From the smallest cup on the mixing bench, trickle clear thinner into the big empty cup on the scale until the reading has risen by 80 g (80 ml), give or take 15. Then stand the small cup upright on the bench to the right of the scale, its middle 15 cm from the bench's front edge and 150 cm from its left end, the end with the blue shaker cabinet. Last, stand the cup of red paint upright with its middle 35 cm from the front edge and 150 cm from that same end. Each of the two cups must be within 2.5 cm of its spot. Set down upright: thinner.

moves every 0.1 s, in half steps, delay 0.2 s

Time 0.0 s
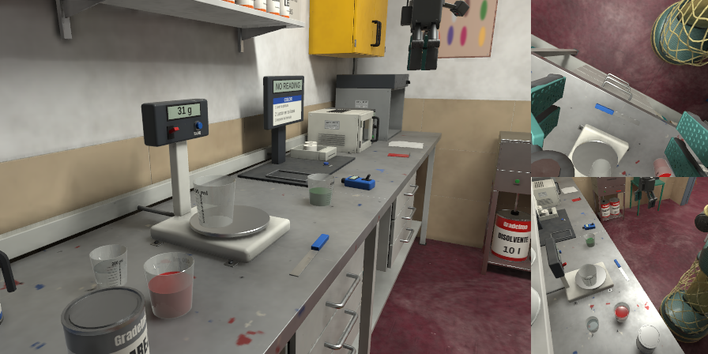C515 R586499471500600500471500404112e602394361

hold
R490506497
R472514494500498503500
R448526489501498508500
R429536484502498511500
R419542481503498512500e481504506
R412546481503496512500e478506509
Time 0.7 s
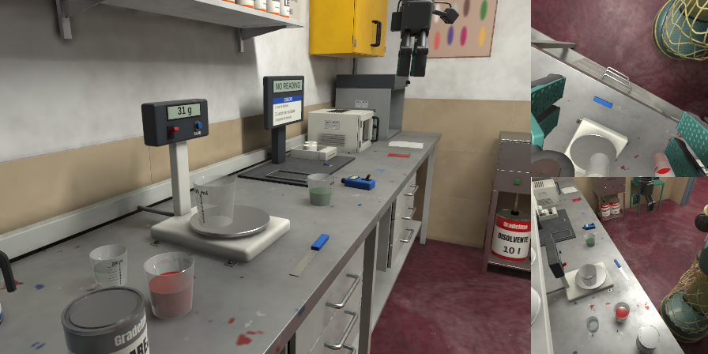C515 R576505469495600501472499404112e601394362

R407548480502496514500e482504517
R407548480502496514500e484504521
R409546481504496515500e485502524
R409546481502498517500e484502528
R407546480501498516500
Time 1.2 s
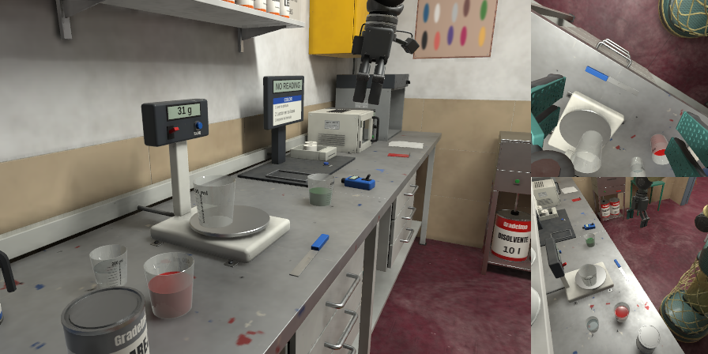C515 R551518464484599503476499403112e594396366

R407546480502496514500
R408546483504496515500
R409548481504496515500e479508544
R409546481504496515500e477510547
R407546480504496515500e478510556
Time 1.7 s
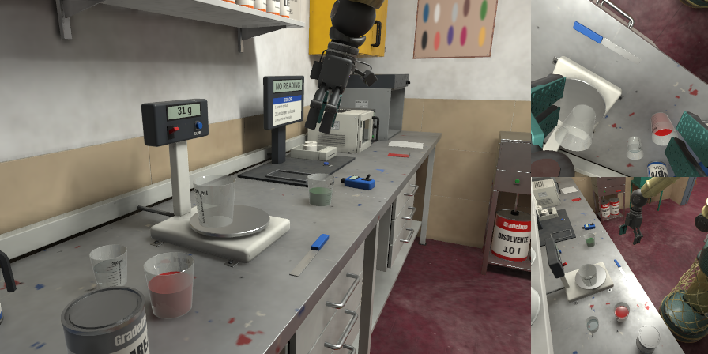C515 R528530459473596504479498402112e589398374

R407546480501496516500e477512563
R409548481501496516500
R409548481504496515500
R407546480504498515500
R407546480502498514500
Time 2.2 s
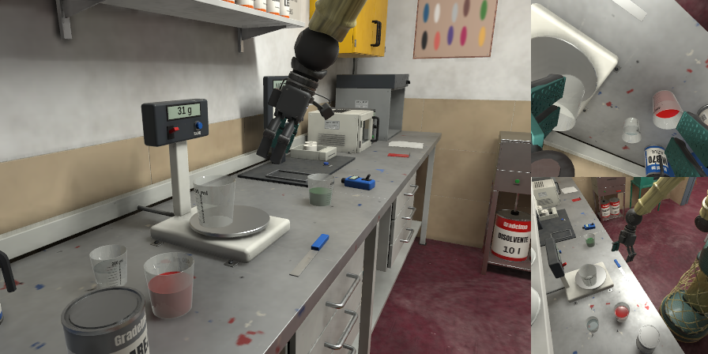C515 R502543454461592505483498402112e581402388

R406544482502496514500e478532599
R407546480504496515500e483540612
R409548481502496517500e486550628
R409546481501496516500e491562641
R407546480502496514500e492576650
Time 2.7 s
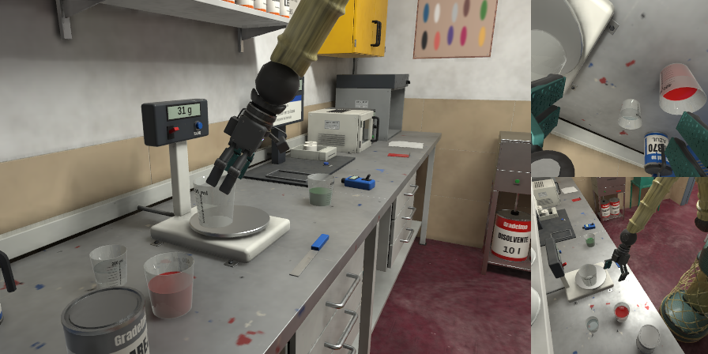C515 R477556449450586506486499401112e573410411

R406546482504496515500e489592647
R406546482504496515500
R406542482501496516500
R409542481501496516500
R415542483501496516500
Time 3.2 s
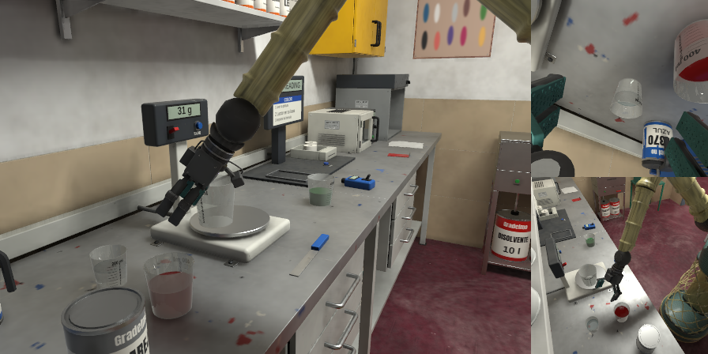C515 R449571443439579506490499401112e564436447

R422538484502496514500
R434532488502498511500
R448526489502498511500e481570536
R466514492e491552531
R486504499e498526519
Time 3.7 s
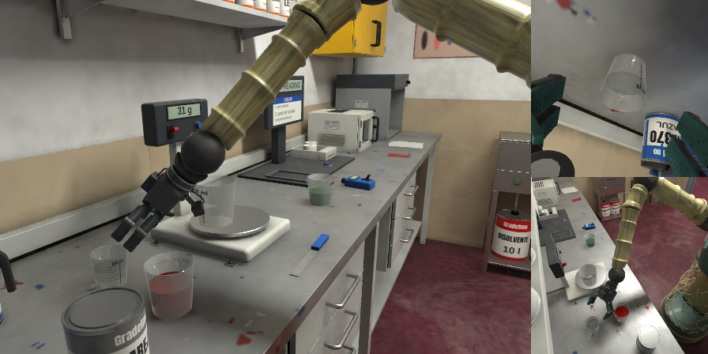C515 R429581439431572505492500400112e554458458

Re503508510
hold
hold
hold
R487514500500500500491
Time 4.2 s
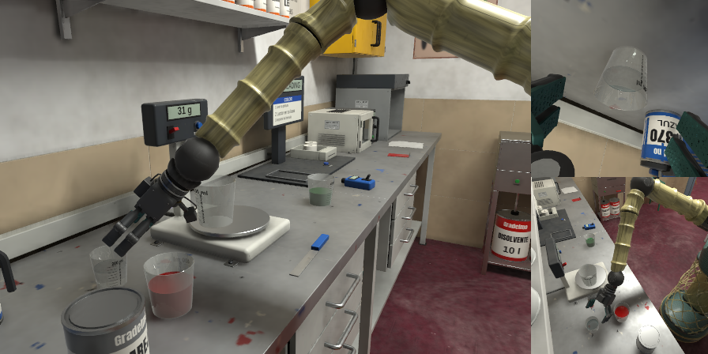C515 R427582439430571505493500400112e554461460

R473528499
R460538500
R457540500
R462536501
R469530501
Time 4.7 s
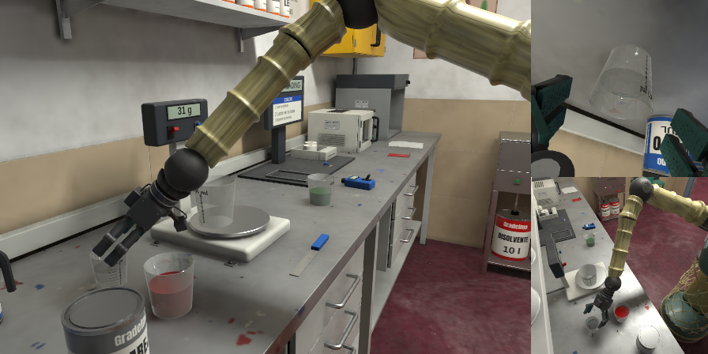C515 R419589440430571505493500400103e547467456

R476524499
R483518500
R490508500
hold
hold
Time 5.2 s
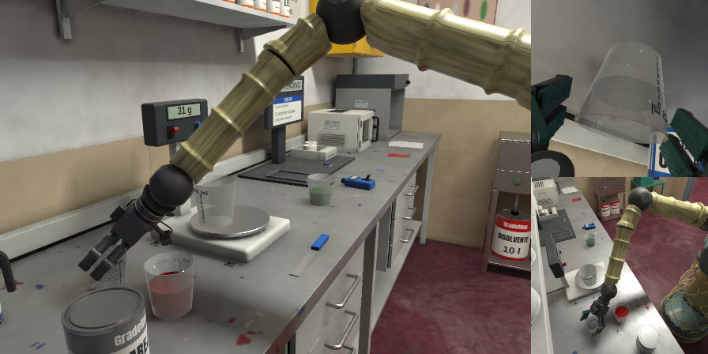C515 R413596440430571505493500400103e541473453

hold
hold
R500500500500500500465
hold
hold
hold
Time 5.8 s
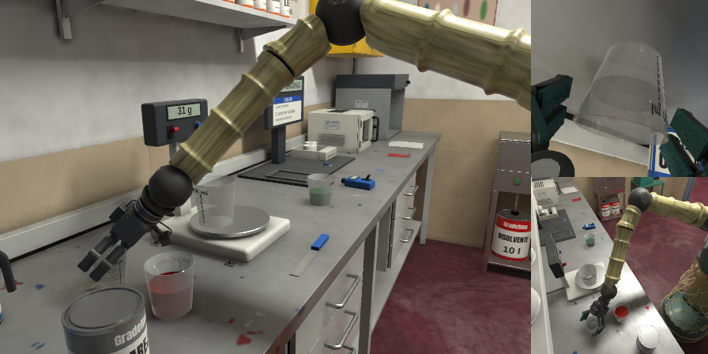C515 R413595440430571505493500400090e541473454

hold
hold
hold
hold
R500480500
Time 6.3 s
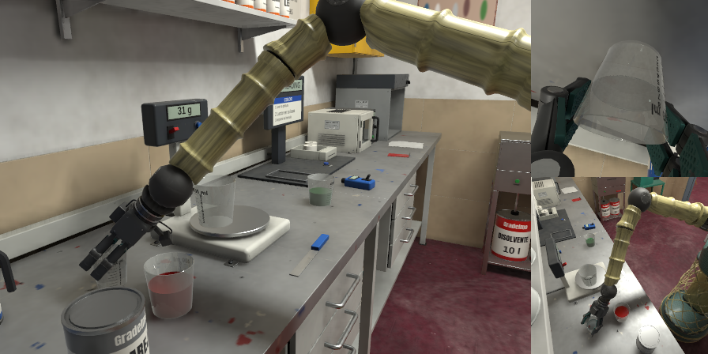C515 R413595440430571505493500400072e541473454

R502458501
R506432505500496500500
R514414508501492498500
R521406521500490497500
R528406529501486496500
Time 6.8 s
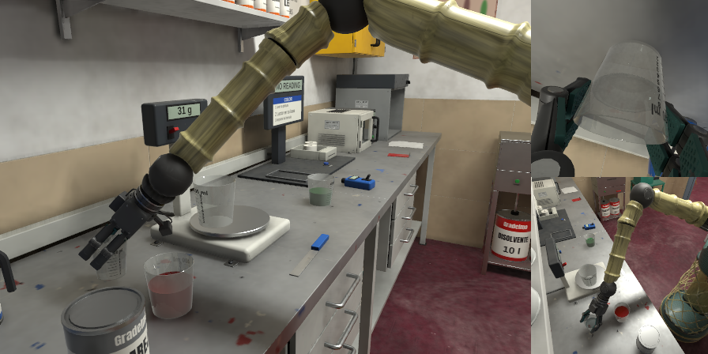C515 R414587441429571504494500400072e543466451

R533408533501482496500
R533408535501482496500e525416434
R535410537501482496500e524426438
R536410535502482494500e528438453
R541416539502480491500e528448463
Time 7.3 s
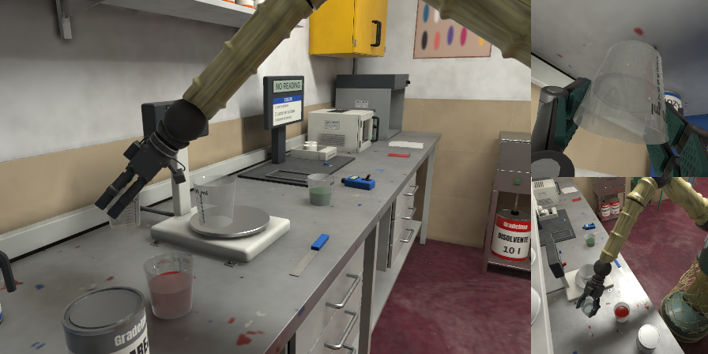C515 R423560449432573493510500401072e552437434

R548426549501478488500e524458468
R558448559505478484500
R565470567509480479500
R570488570508480476500
R573498573509480474500e495502494
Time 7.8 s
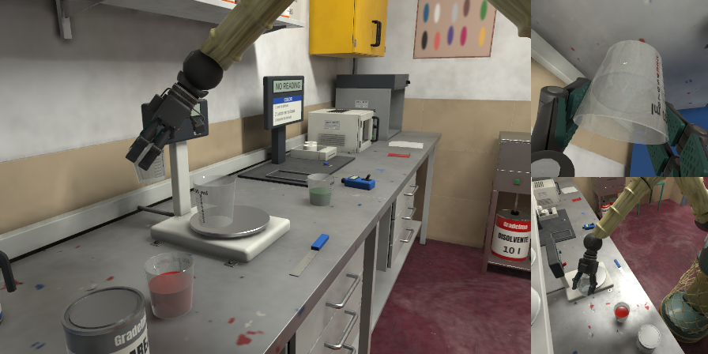C515 R437541462443580483530501405072e559427427

R574506574511480473500e489506494
R573508573512480474500e488510499
R570514570514482475500
R566520565513484477500
R558520556510484480500
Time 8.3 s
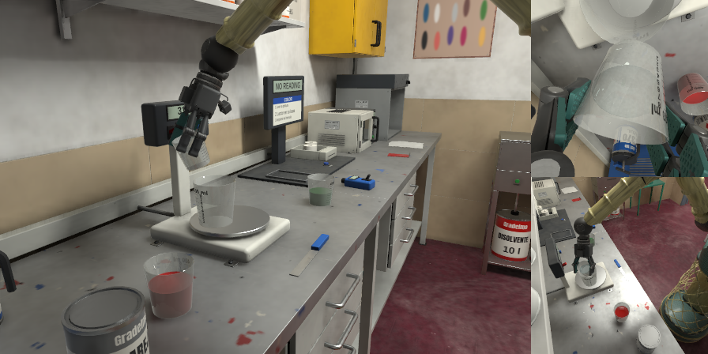C515 R455541480464591482546500411072e558428427

R548518549510486483500
R537512538510490487500
R528508526507494490500
R516504512505496494500
hold
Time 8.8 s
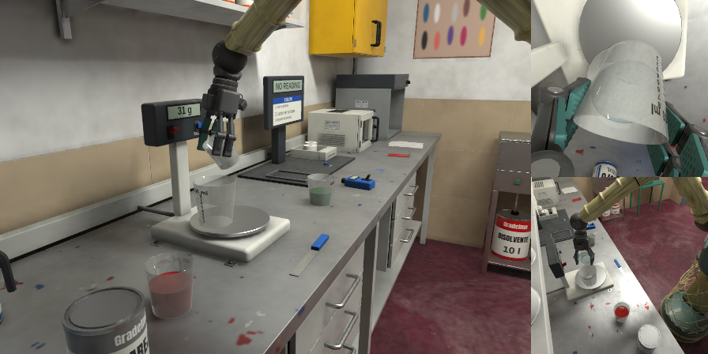C515 R470546496482598487557500418072e556431430

hold
hold
hold
hold
hold
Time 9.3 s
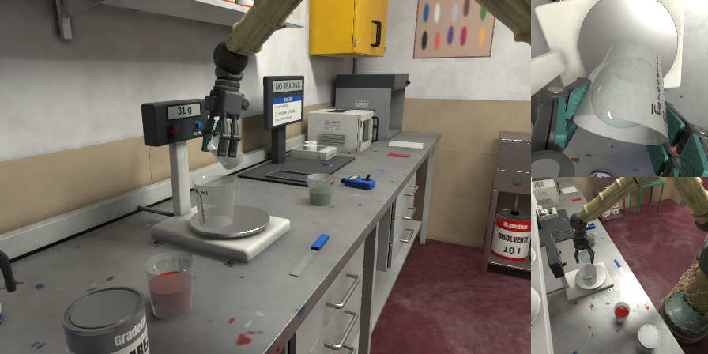C515 R471547496484598489558500419072e555431430

hold
hold
hold
hold
hold
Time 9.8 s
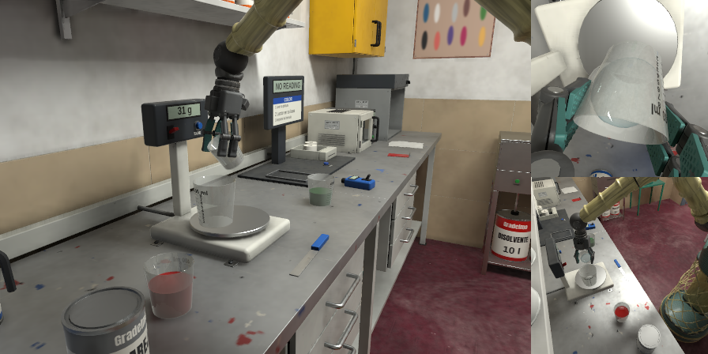C515 R471547497484598489558500419072e555431430

R496508495508500489500e467512467
R493516492516500479500e439526441
R487520490519500474500
R488518489518500476500
R495512494513500482500
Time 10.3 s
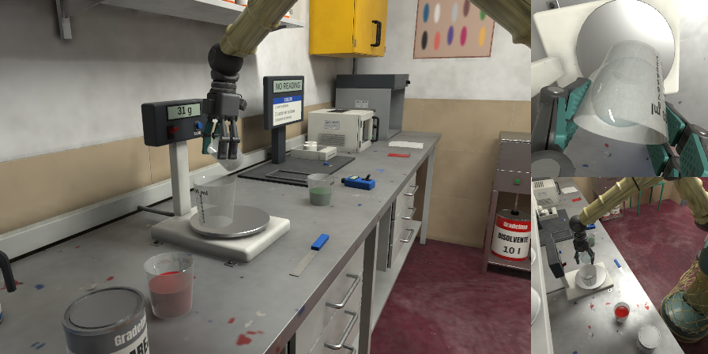C515 R470550496494600495558500419072e546436421

R498506499508500489500
R498504499506500492500
R497500498506500492500
R498500496505500494500
R500500497504500495500
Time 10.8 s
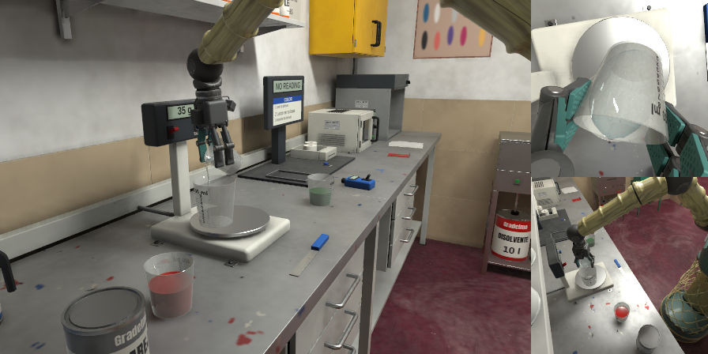C515 R469553495508600505558500419072e538442413

R501500498502500497500
R500500497502500497500
R498500496502500497500
R497498498502500497500
R498498499504500495500
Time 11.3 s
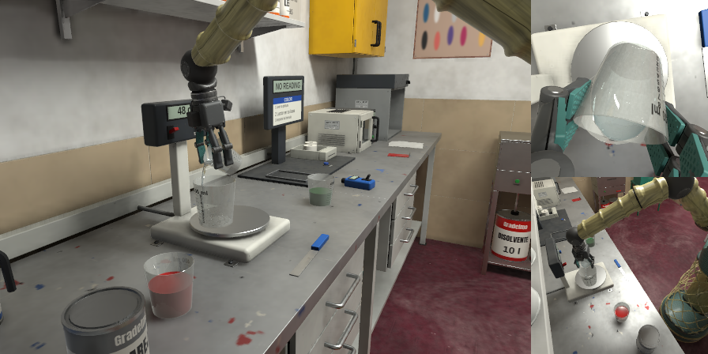C515 R468553494512599508558500419072e536444411

hold
R500500497502500497500
R500500497504500495500
hold
R498500499502500497500
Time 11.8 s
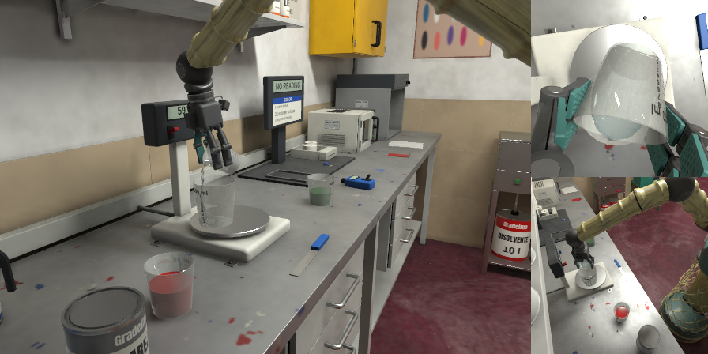C515 R468553494515598510558499419072e534445409

R500500500504500495500
R498500499504500495500
R498500496502500497500
R500500497502500497500
R501500498504500495500
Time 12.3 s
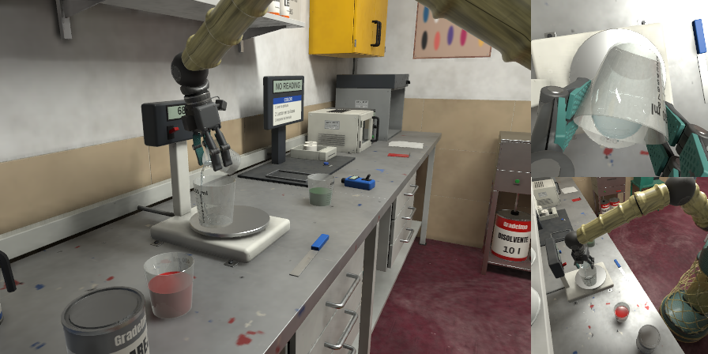C515 R467554494519597513558499419072e532447407

R500500497504500495500
R497502498504498495500
hold
R500500497502500497500
R501498498504502495500
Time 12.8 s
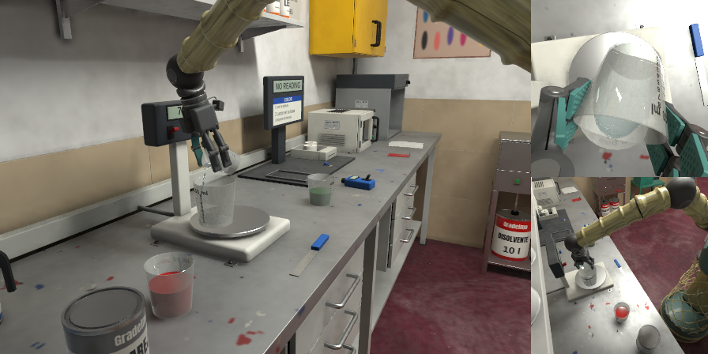C515 R467554494522596515558499419072e530449405

R498500499504500495500
R498500499504500495500
R500502497504500495500
R500502497502500497500
R500500497504500495500
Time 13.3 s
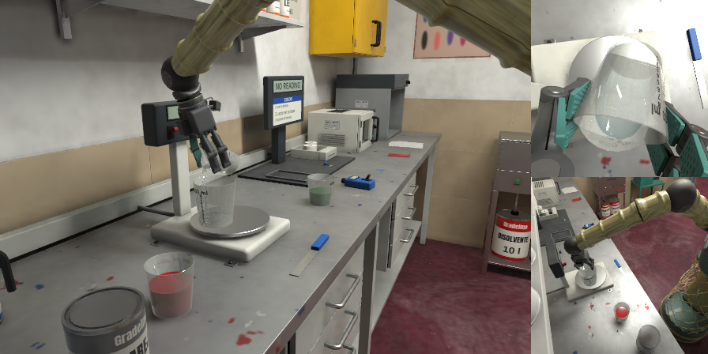C515 R467555493527595518558499419072e528452403

R498500499504500495500
R497500498505500496500
R498500499505500496500
R501500498502500497500
R501500498502500497500
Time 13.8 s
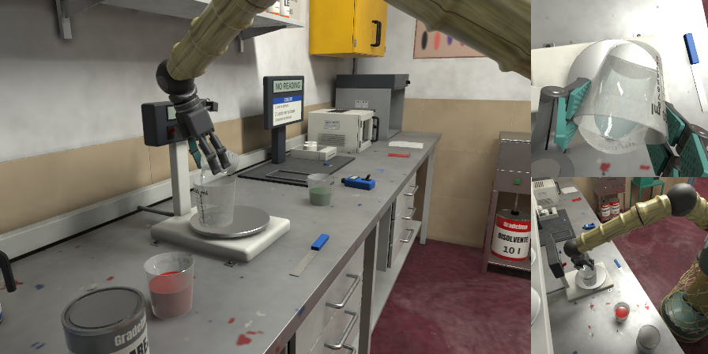C515 R466555493530593521558500419072e526454401

R500502500502500497500
R498502499502500497500
hold
hold
R503494500494500508500
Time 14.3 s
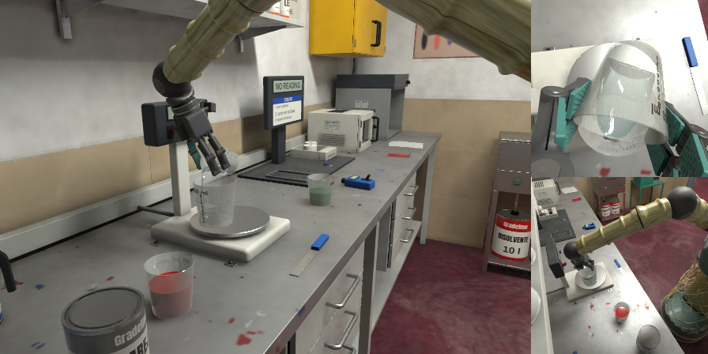C515 R466556493533592523558500419072e525456400

R506488502487500518500e526462525
R511482506481500526500e541448539
R511480506479500527500e549444547
R508488503488500516500
R502496501496500505500
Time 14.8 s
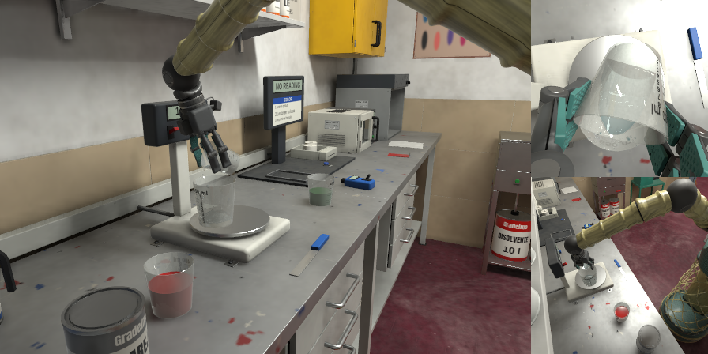C515 R468553494519597514558500419072e533446407

R497500498
hold
hold
hold
hold
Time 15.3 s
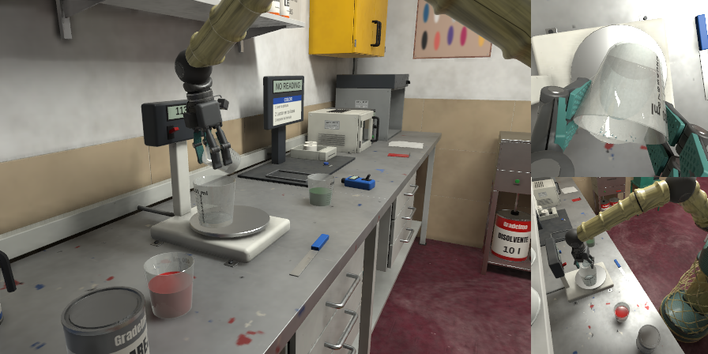C515 R468553494515598510558500419072e534445409

R501498498
hold
hold
hold
hold
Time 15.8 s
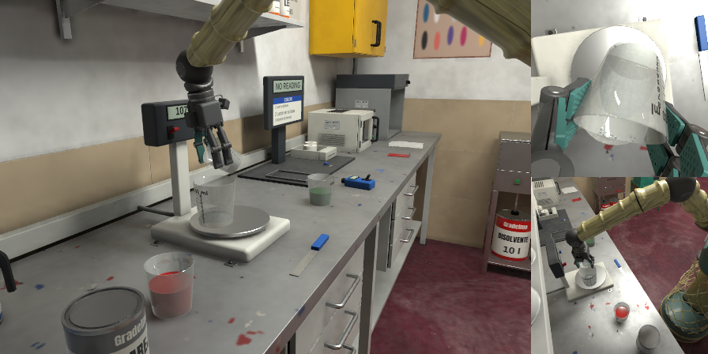C515 R468552494515598510558500419072e534445409

hold
hold
hold
hold
hold
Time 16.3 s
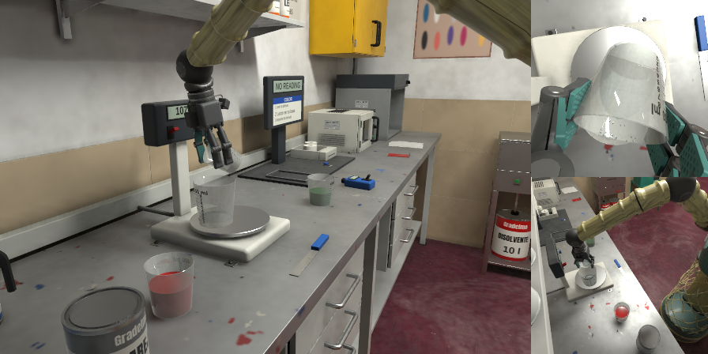C515 R468552494515598510558500419072e534445409

hold
hold
hold
hold
hold
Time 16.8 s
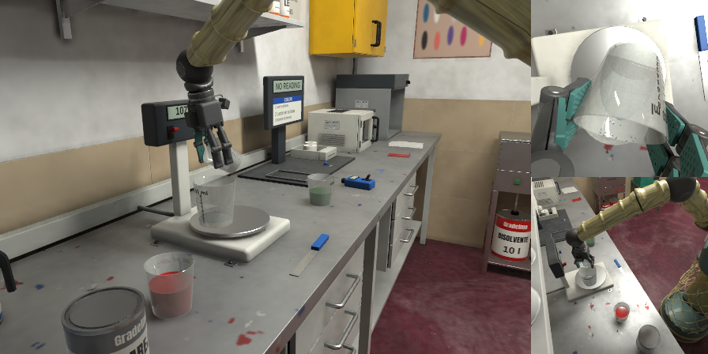C515 R468552494515598510558500419072e534445409

hold
hold
hold
hold
hold
